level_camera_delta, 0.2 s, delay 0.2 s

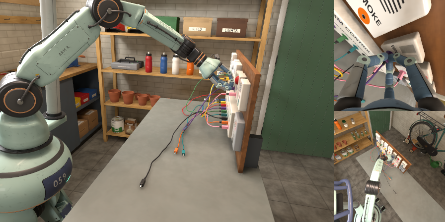R 272 233 911, 78 59 -20, 8 -41 -91, 3, tips 0 -11 145, 3 1 144, -12 7 146. Base. Camera 477, 1 36 93, 100 -3 0

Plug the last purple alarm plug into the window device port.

R500505500500500500507t500495500i504502500m496503500 B500500500
